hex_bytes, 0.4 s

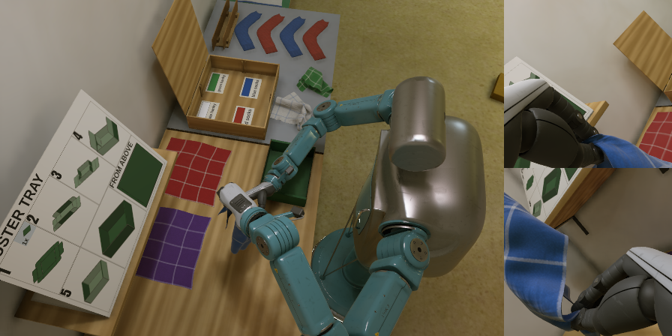R 4 1068 459, 0 8 -100, -100 -7 -1, 0, tips 14 41 125, 21 52 126, 6 50 126. L -56 826 404, -24 92 32, 63 40 -66, 0, tips 12 -40 125, 21 -46 124, 6 -49 126. Base. Camera 1256, 0 85 52, 100 0 0

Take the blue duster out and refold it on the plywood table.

8E87FE7057EF5996FBFFF8008008008008008008008008006D39038637B3996730FFF800800800800800800800800800800800800
